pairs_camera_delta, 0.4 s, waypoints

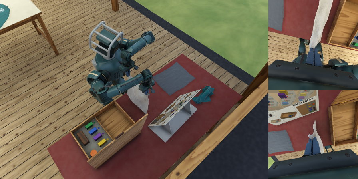R 90 25 1407, 4 56 83, -77 54 -33, 2. L -48 -116 1485, 4 57 82, -77 54 -34, 2. Base. Camera 1485, -3 -57 -82

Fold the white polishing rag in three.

R: position x=+40 y=-17 z=+34 rotation rx=+0.0 ry=+0.2 rz=+0.2 grip=-2 | L: position x=+40 y=-17 z=+33 rotation rx=+0.1 ry=-0.2 rz=-0.2 grip=-2 | base forward=+0 left=+0 turn_left=+0.0
